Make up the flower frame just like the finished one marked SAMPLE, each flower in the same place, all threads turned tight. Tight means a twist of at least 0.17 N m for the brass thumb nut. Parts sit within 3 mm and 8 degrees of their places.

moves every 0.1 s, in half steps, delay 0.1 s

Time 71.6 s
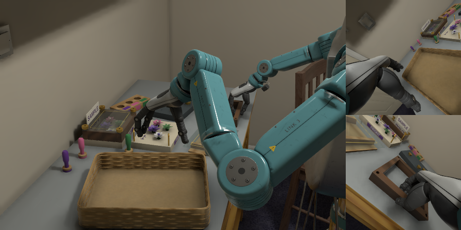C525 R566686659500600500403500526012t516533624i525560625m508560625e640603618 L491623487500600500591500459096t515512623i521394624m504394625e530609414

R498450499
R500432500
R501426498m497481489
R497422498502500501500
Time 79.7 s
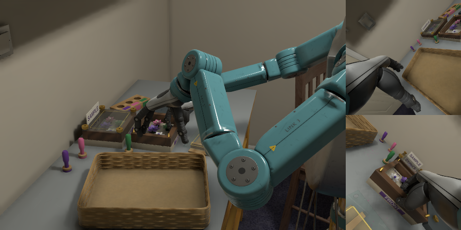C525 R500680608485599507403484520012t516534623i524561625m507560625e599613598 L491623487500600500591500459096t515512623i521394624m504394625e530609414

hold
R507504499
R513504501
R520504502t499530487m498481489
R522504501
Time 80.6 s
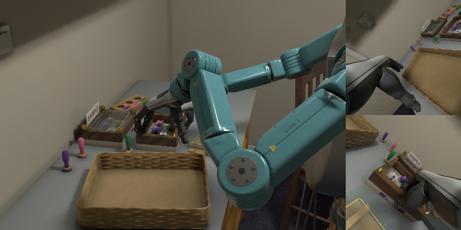C525 R504680607485599506403484520012t515534623i524561625m508561625e604614600 L491624487500600500591500459096t515512623i521394624m504394625e530609414

hold
Rt502529487m499479488
R500498500500500500500
hold
hold
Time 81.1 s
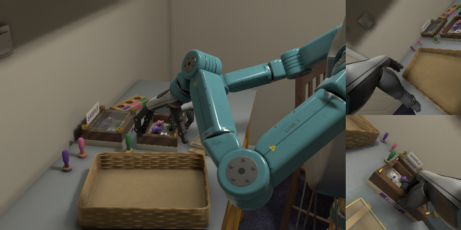C525 R504679607485599506403484520012t514534623i524561625m505561625e604614601 L491624487500600500591500459096t515512623i521394624m504394625e530609414

hold
R500498500
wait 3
Rt503528488m500481489
R500500500t501514496i499491497m500490496
Rt500499500i500501500m500500501
R500500500500500500500m500501500
Rt500499500i500502500m500502500
Rt500499500i500502500m500502499
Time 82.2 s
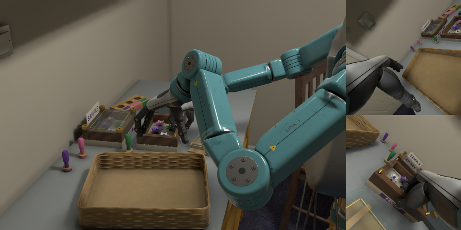C525 R504679607485599506403484520016t514531624i524562625m505563626e604614601 L491623487500600500591500459096t515512623i521394624m504394625e530609414

Rt500498500i500503500m500503500
Rt500497500i500503500m500503500
Rm500501500
Rt501498500m500501500
Rm501500500
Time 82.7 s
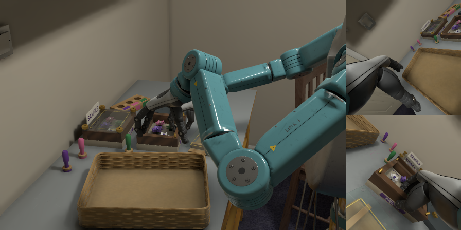C525 R504679607485599506403484520022t513529624i524566625m505566625e604614600 L491623487500600500591500459096t515512623i521394624m504394625e530609414

R503488502
R506470506498500499500
R505452507t501499501
R503440504496500500500i500499500m501499500
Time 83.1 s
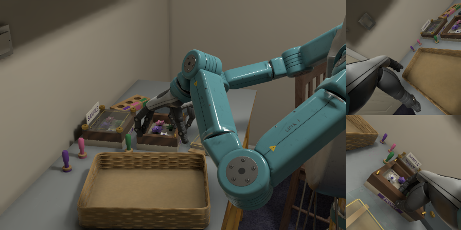C525 R505675608485599506403484520023t514528624i524566625m506566625e605613602 L491623487500600500591500459096t515512623i521394624m504394625e530609414

R502430501t501501500
R500424500497500501500t501511497i499494498m500495498
R498416499t500504500i500497500m500497500
R500406500t501509498i499496499m499496498
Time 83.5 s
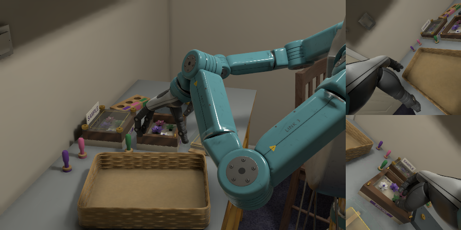C525 R505660608485599504403484521015t515532623i523563624m506563624e608609607 L491623487500600500591500459096t515512623i521394624m504394625e530609414

R500398500t502519493i499491497m499491496e499456527
R500400500t500501500i500499500m500499500
R500416500t500507498i500497499m500496499
R500440500t499487504i501506502m501506503
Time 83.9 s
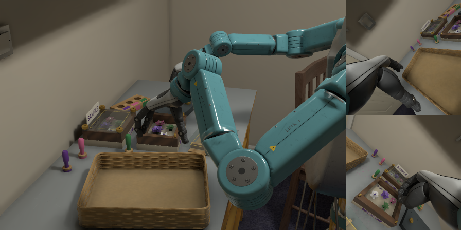C525 R505639608485599504403484521001t516542621i523558624m506558623e608601612 L491623487500600500591500459096t515512623i521394624m504394625e530609414

R500464500t499490503
hold
Ri500501501
hold
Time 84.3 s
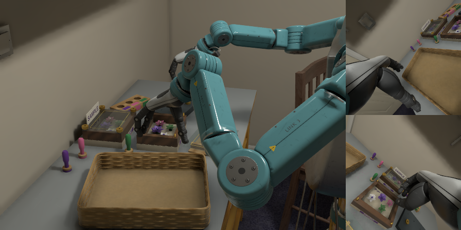C525 R505633608485599503403484521016t515531624i524562626m507563625e607597614 L491623487500600500591500459096t515512623i521394624m504394625e530609414

hold
R500500500500498500500
R502498497505492498500
R503494490514484496500
R508490482522474494500
R514488476532464493500e500476509
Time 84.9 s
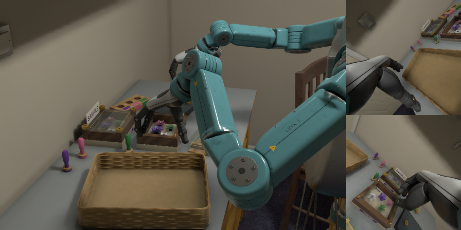C525 R505632607486599507402485514016t515531624i524562626m507563625e607597614 L491623487500600500591500459096t515512623i521394624m504394625e530609414

R520486472540454490500e502468513
R526486471546446487500e501464514
R533490470553438484500e501462514
R538492469557432479500e504460514
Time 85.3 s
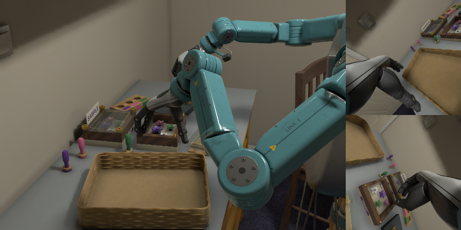C525 R509629602487594530403493479016t515531624i524562626m507563625e607591616 L491624487500600500591500459096t515512623i521394624m504394625e530609414

R546492471561426477500e507458513
R553496475564422476500e510454515
R559502480563418473500e515454515
R562506484560418471500e515454513
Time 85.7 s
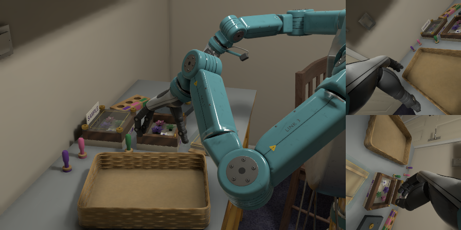C525 R519627597475576560428527436016t515531624i524562626m507563625e609582619 L491623487500600500591500459096t515512623i521394624m504394625e530609414

R565506486558418471500e518456513
R570510486554420469500e517460510
R570512489550422468500e520462509
R569512491543426469500e521464507
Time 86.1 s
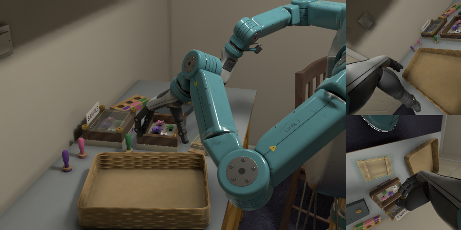C525 R531628594449556566482568429016t515531624i524562626m507563625e613573622 L491623487500600500591500459096t515512623i521394624m504394625e530609414

R568512490535432469500e523466508
R563512490531438474500e519472504
R556512490525446475500e519478506
R549510491519456479500e516484504
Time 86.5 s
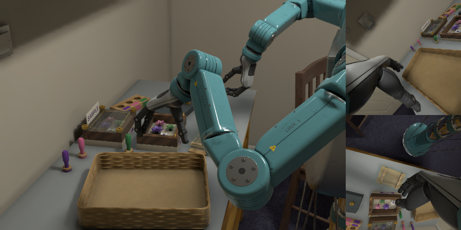C525 R545630591430552549529584454016t515531624i524562626m507563625e618566624 L491623487500600500591500459096t515512623i521394624m504394625e530609414

R539508492514464483500e511486501
R528504495510474487500e507490499
R518504496505486491500e503496499
R508502498502494497500e502494501
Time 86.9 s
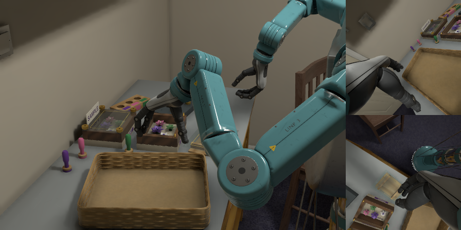C525 R554632589425557534551582476016t515531624i524562626m507563625e621563624 L491623487500600500591500459096t515512623i521394624m504394625e531609414

Re498496499
hold
R500500500
hold
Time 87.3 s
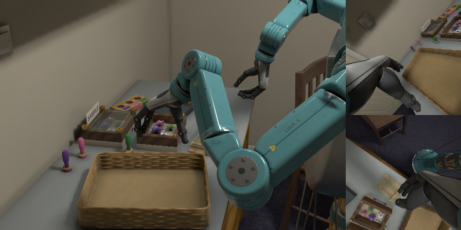C525 R555632589425557533552582477016t515531624i524562626m507563625e621562624 L491623487500600500591500459096t515512623i521394624m504394625e530609414

hold
R500526500
R500556500
R500584500
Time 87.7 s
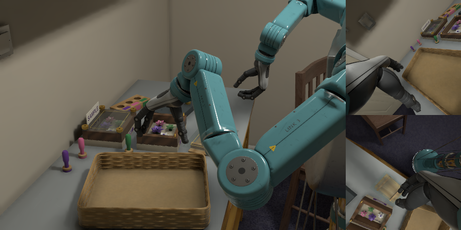C525 R555636589425557533552582477016t515531624i524562626m507563625e620565624 L491623487500600500591500459096t515512623i521394624m504394625e530609414

R500600500
R500610500
R502612501
R503610499
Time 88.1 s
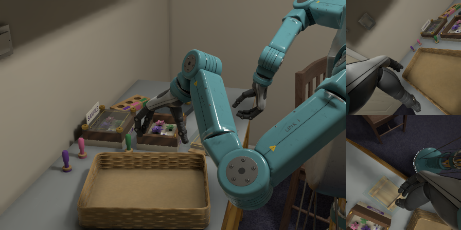C525 R554655589425557534552582477016t515531624i524562626m507563625e616574623 L491623487500600500591500459096t515512623i521394624m504394625e530609414

R503606499
R502584501
R500558500
R500530500
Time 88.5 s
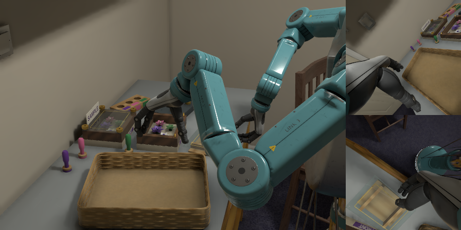C525 R555676589425557534552582477016t515531624i524562626m507563625e611586619 L491623487500600500591500459096t515512623i521394624m504394625e530609414

hold
hold
hold
R500508500499500497500
R499518502
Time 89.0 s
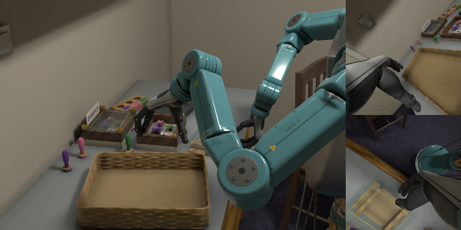C525 R555680589425557533552582477016t515531624i524562626m507563625e611588619 L491623487500600500591500459096t515512623i521394624m504394625e530609414

R495522504
R492520507
R489512508
R484506507e487496495
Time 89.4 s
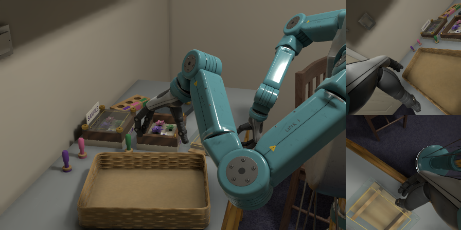C525 R554684590426558533553581476016t515531624i524562626m507563625e609590617 L491623487500600500591500459096t515512623i521394624m504394625e530609414

R482502508
R481500510
R482500508
R483498506
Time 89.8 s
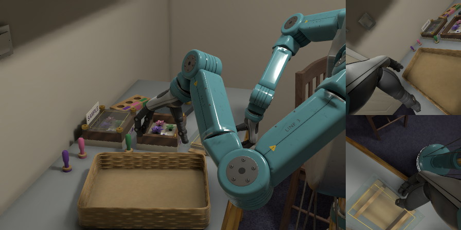C525 R550685591426558533553581476016t515531624i524562626m507563625e607589617 L491623487500600500591500459096t515512623i521394624m504394625e530609414

hold
R496500503
hold
R500500500t500506500i500494500m500495500
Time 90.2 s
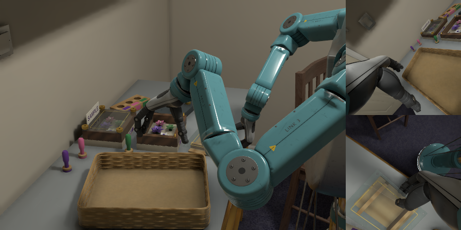C525 R548685592426558533553581476016t515531624i524562626m507563625e606589616 L491623487500600500591500459096t515512623i521394624m504394625e530609414

hold
Rt500506500i500494500m500495500
Rt500505500i500494500m500495500
Rt500505500i500499500m500495500
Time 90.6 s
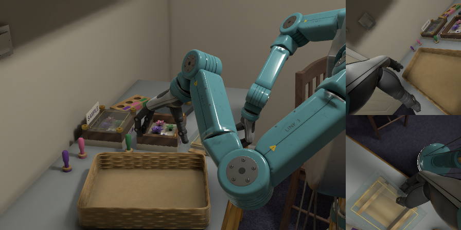C525 R548685592426558533553581476006t515537625i524557626m507557625e606589616 L491623487500600500591500459096t515512623i521394624m504394625e530609414

Rt500500499m500495500
Rt501508497i499493497m499497498
Rt502522491i497486495m499491495
Rt504535483i496481492m498486491
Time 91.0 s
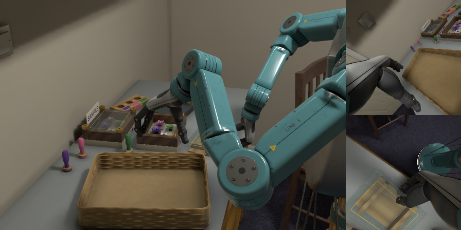C525 R548685592426558533553581476003t515537625i524556626m507554626e606589616 L491623487500600500591500459096t515512623i521394624m504394625e530609414

Rt505538479i495480491m498484490
Rt505537480
hold
hold
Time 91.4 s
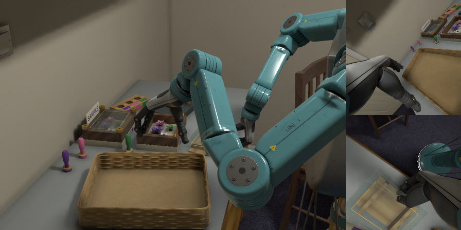C525 R548684592425557533552582477000t516540624i525553625m507553625e606589616 L491623487500600500591500459096t515512623i521394624m504394625e530609414

hold
R503498499503500506500
R503496499507500516500
R505492498511498525500
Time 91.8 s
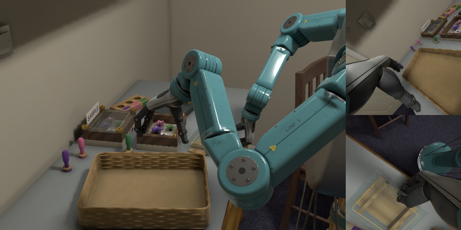C525 R548684592423554534549584478000t515540624i524553625m509553625e608591617 L491623487500600500591500459096t515512623i521394624m504394625e530609414

R504486497515498531500
R503484499516500537500
R501484498516500537500
R501486498514500536500
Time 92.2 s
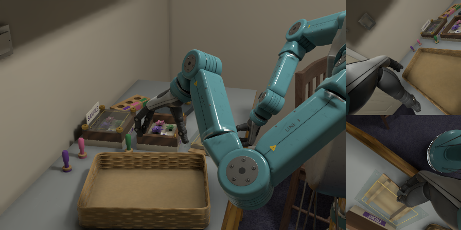C525 R548681592414534538531594487000t515540624i523552625m508552624e613596617 L491623487500600500591500459096t515512623i521394624m504394625e530609414

R500484500515500534500
R502476501513500530500i496484492m497487493
R501464498511500525500
R500452500508500518500
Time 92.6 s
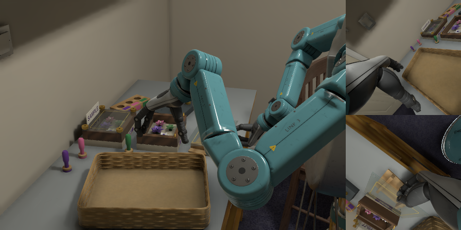C525 R548676592409509541508600497000t515540624i524551625m507552623e618602616 L491623487500600500591500459096t515512623i521394624m504394625e530609414

R500442500506500515500i495486494
R499424502e510466519
R500412500e512454523
R498420499e514460519
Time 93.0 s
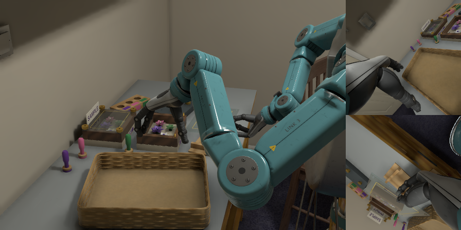C525 R548663592409498541498600501000t515539624i526550625m503552623e621598618 L491623487500600500591500459096t515512623i521394624m504394625e530609414

R498442499e511472513
R500470500e505484507
hold
Rt505537479i493485492
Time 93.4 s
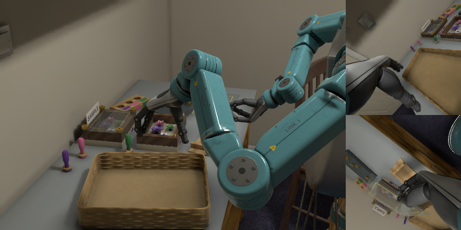C525 R548651592409498541498600501000t515539624i527550625m503552623e623591621 L491623487500600500591500459096t515512623i521394624m504394625e530609414

R500500500
hold
B499494508
Ri499482491 B499485521
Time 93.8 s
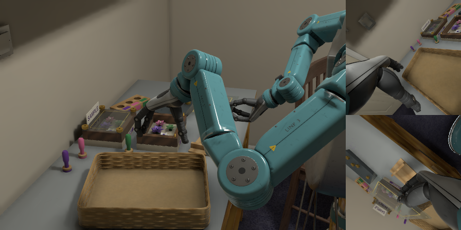C525 R548650592409498541498600501000t513540624i520552625m503552623e623591621 L491623487500600500591500459096t515512623i521394624m504394625e530609414

B499475536
B498465549
B498458559
B498453566
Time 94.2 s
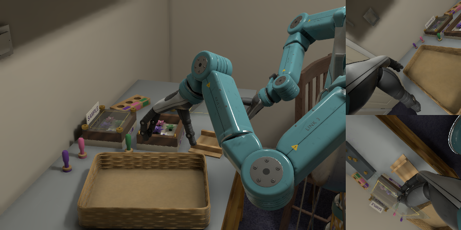C525 R542650593404497529498600501000t514540624i523552625m503551623e610591633 L498624482500600500596500471096t515512623i521394624m504394625e550609415

B498450570
B498450570
B499453567
B499457561
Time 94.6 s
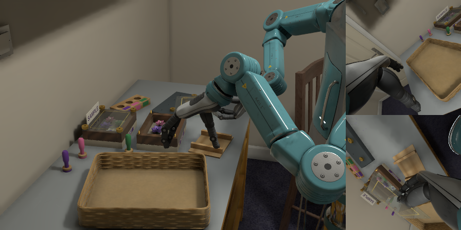C525 R532650594401497511497600500000t514540624i523552625m503551623e594591644 L510623476500600500599500489096t515512623i521394624m504394625e570609419

B499463552
B499472541
Rt504536480 B499482527
B499492512
